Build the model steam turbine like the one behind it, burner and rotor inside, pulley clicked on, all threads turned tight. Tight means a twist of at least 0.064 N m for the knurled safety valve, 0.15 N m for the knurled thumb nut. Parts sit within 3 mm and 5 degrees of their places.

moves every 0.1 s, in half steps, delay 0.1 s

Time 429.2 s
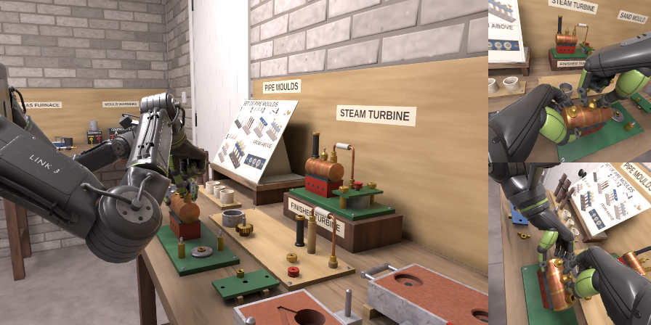C511 R462556462501600502534498594002t508535625i522560626m507545570r491541562l478540556e455548372 L458567470528572437409500459044t515484624i521426625m504425625r487431622l473429609e355559521

hold
Rt508510497
Rt503498500i498502500
Rt502495500i499505500
Rt500496500i501504500
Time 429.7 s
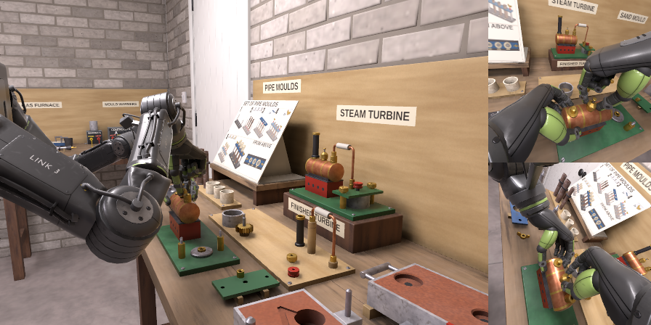C511 R462556461501600502534498594006t515533625i515562626m507545570r491541562l478540556e455548372 L458567470528572437409500459044t515484624i521426625m504425625r487431622l473429609e355559521

Rt494498500i506502500
Rt489502500i511498500
Rt486506500i512494500
Rt491508500i508493500
Rt499509499i502492499
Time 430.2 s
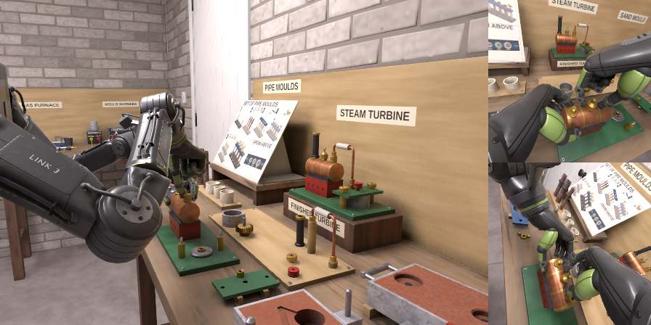C511 R461556462501600502534498594008t505531625i526564626m507545570r491541562l478540556e455548372 L458567470528572437409500459044t515484624i521426625m504425625r487431622l473429609e355559521

Rt506510499i497491498
Rt508510498i494490497
Rt508505499i495494498
Rt509505499
Rt509505499i496494498
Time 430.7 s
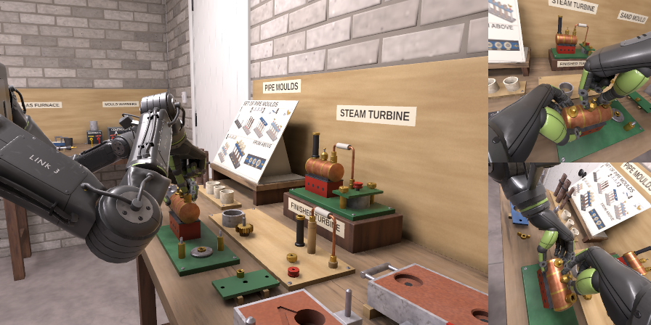C511 R461556462501600502534498594000t504538624i526557625m507545570r491541562l478540556e455548372 L458567470528572437409500459044t515484624i521426625m504425625r487431622l473429609e355559521

Rt509506498i496494497
Rt509507498i495494497
Rt510507497i495493497
Rt510508497i495492497
Ri496491497
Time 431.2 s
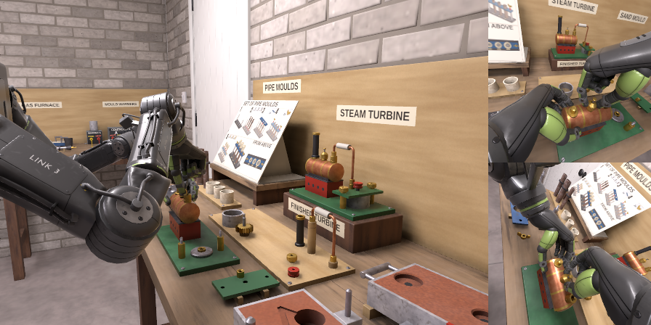C511 R462556462501600502534498594003t510534625i521560626m507545570r491541562l478540556e455548372 L458567470528572437409500459044t515484624i521426625m504425625r487431622l473429609e355559521

Rt507510497i498491497
Rt503500500i498502500
Rt502496500i499505500
Rt501496500i500505500
Rt497497500i504503500
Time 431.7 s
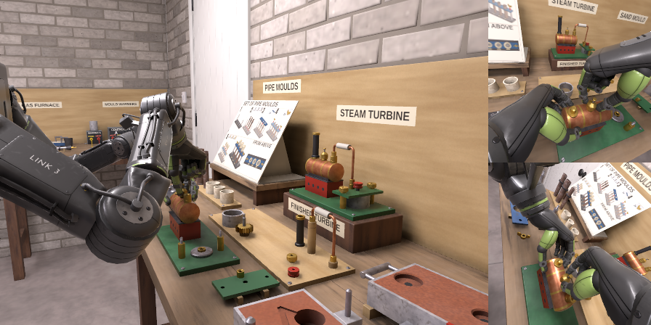C511 R462556461501600502534498594008t516531625i515564626m507545570r491541562l478540556e455548372 L458567470528572437409500459044t515484624i521426625m504425625r487431622l473429609e355559521

Rt490501500i509499500
Rt486505500i512495500
Rt488507500i511493500
Rt496508499i505493499
Rt503509499i498492499
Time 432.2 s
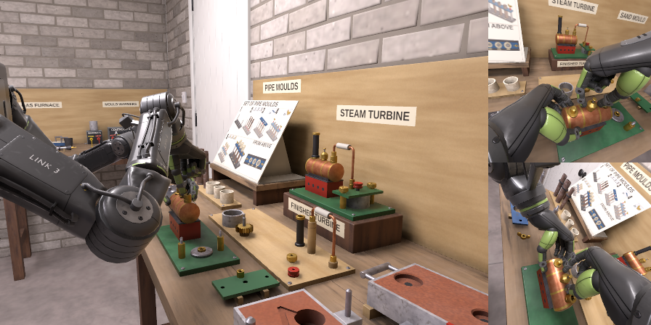C511 R462556462501600502534498594006t503533625i528562626m507545570r491541562l478540556e455548372 L458567470528572437409500459044t515484624i521426625m504425625r487431622l473429609e355559521

Rt508510499i494490498
Rt509506499i495493498
hold
Rt509505499i496494498
Ri496494497
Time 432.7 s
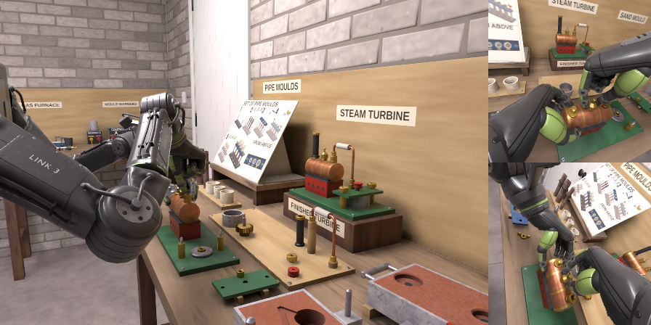C511 R462556462501600502534498594000t505538624i526557626m507545570r491541562l478540556e455548372 L458567470528572437409500459044t515484624i521426625m504425625r487431622l473429609e355559521

Rt510506498i495494497
Rt510507498i495493497
R498498498t511508497i495493497
Ri496492497
Rt509510497i497491497
